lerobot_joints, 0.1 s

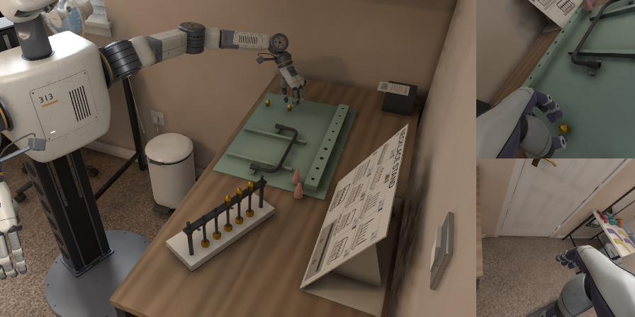R joints 91 71 -69 134 -112 103 -100, 443 -299 241, 0 0 -100, 91 -41 0, 96, tips 15 -12 123, 21 106 124, 4 106 125, -13 107 122, -28 104 102. L joints 122 106 -125 56 119 -65 -67, 312 769 44, 0 0 -100, -99 17 0, 26, tips 15 -26 124, 24 -67 125, 7 -67 125, -10 -40 66, -21 -40 60. Torso joints 634. Base. Camera 1135 -402 897, -54 57 -62, 73 68 -1
{"right_j1.pos": 91.5, "right_j2.pos": 70.9, "right_j3.pos": -68.8, "right_j4.pos": 134.3, "right_j5.pos": -111.6, "right_j6.pos": 102.7, "right_j7.pos": -99.6, "right_grip.pos": 100, "right_thumb_x.pos": 14.9, "right_thumb_y.pos": -12.0, "right_thumb_z.pos": 123.1, "right_index_x.pos": 21.1, "right_index_y.pos": 105.6, "right_index_z.pos": 124.2, "right_middle_x.pos": 4.0, "right_middle_y.pos": 106.3, "right_middle_z.pos": 125.3, "right_ring_x.pos": -12.5, "right_ring_y.pos": 106.7, "right_ring_z.pos": 121.6, "right_little_x.pos": -28.1, "right_little_y.pos": 104.4, "right_little_z.pos": 102.2, "left_j1.pos": 122.5, "left_j2.pos": 105.9, "left_j3.pos": -124.9, "left_j4.pos": 55.9, "left_j5.pos": 118.6, "left_j6.pos": -64.6, "left_j7.pos": -66.9, "left_grip.pos": 27, "left_thumb_x.pos": 15.2, "left_thumb_y.pos": -26.3, "left_thumb_z.pos": 124.0, "left_index_x.pos": 23.7, "left_index_y.pos": -67.4, "left_index_z.pos": 125.1, "left_middle_x.pos": 6.7, "left_middle_y.pos": -67.2, "left_middle_z.pos": 124.9, "left_ring_x.pos": -9.9, "left_ring_y.pos": -40.2, "left_ring_z.pos": 65.9, "left_little_x.pos": -21.1, "left_little_y.pos": -39.5, "left_little_z.pos": 59.6, "t1.pos": 633.8, "forward.pos": 0.0, "left.pos": 0.0, "turn_left.pos": 0.0}

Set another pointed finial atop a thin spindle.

{"right_j1.pos": 91.5, "right_j2.pos": 70.9, "right_j3.pos": -68.8, "right_j4.pos": 134.4, "right_j5.pos": -111.6, "right_j6.pos": 102.7, "right_j7.pos": -99.6, "right_grip.pos": 100, "right_thumb_x.pos": 14.9, "right_thumb_y.pos": -12.0, "right_thumb_z.pos": 123.1, "right_index_x.pos": 21.1, "right_index_y.pos": 105.6, "right_index_z.pos": 124.3, "right_middle_x.pos": 3.9, "right_middle_y.pos": 106.3, "right_middle_z.pos": 125.3, "right_ring_x.pos": -12.6, "right_ring_y.pos": 106.7, "right_ring_z.pos": 121.6, "right_little_x.pos": -28.1, "right_little_y.pos": 104.3, "right_little_z.pos": 102.2, "left_j1.pos": 126.5, "left_j2.pos": 106.0, "left_j3.pos": -130.6, "left_j4.pos": 54.7, "left_j5.pos": 119.7, "left_j6.pos": -62.9, "left_j7.pos": -68.6, "left_grip.pos": 27, "left_thumb_x.pos": 14.6, "left_thumb_y.pos": -26.3, "left_thumb_z.pos": 123.8, "left_index_x.pos": 23.7, "left_index_y.pos": -67.5, "left_index_z.pos": 125.1, "left_middle_x.pos": 6.7, "left_middle_y.pos": -67.2, "left_middle_z.pos": 124.9, "left_ring_x.pos": -9.9, "left_ring_y.pos": -40.2, "left_ring_z.pos": 66.0, "left_little_x.pos": -20.9, "left_little_y.pos": -39.5, "left_little_z.pos": 59.7, "t1.pos": 634.0, "forward.pos": 0.0, "left.pos": -0.1, "turn_left.pos": 0.0}
